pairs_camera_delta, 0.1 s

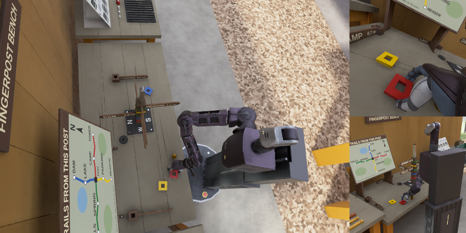R -2 361 1271, -23 61 76, -97 -17 -16, 49, tips 12 10 104, 20 71 105, 5 71 105, -8 34 52, -17 33 46. Base. Camera 1303, 20 -36 -91

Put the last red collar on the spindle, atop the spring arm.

position x=+2 y=-4 z=-9 rotation rx=+0.0 ry=+0.3 rz=-0.1 grip=-15 thumb thumb_x=+1 thumb_y=+24 thumb_z=-4 index index_x=-1 index_y=-13 index_z=-1 middle middle_x=-1 middle_y=-13 middle_z=-2 ring ring_x=+0 ring_y=+0 ring_z=-1 little little_x=+0 little_y=+0 little_z=-2 | base forward=+0 left=+0 turn_left=+0.0
